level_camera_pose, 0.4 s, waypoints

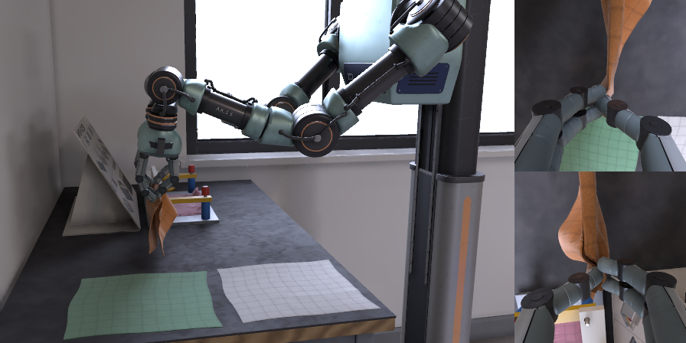R -253 280 1296, -7 98 -17, -97 -10 -22, 0, tips 0 -6 142, 12 5 143, -12 8 145. L -217 272 1125, -15 98 12, 97 12 22, 0, tips 0 4 145, 12 -3 146, -12 -4 146. Base. Camera 426, 0 19 98, 100 -1 0
R437570574493598483403490478000t500500500i500500500m500500500 L446568531485598512597512522000t500500500i500500500m500500500 B500500500

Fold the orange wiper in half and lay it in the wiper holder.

R432560573488597480404483477000t500522485i500483491m500479490 L442559530480597512596517522000t500470479i500523487m500523486
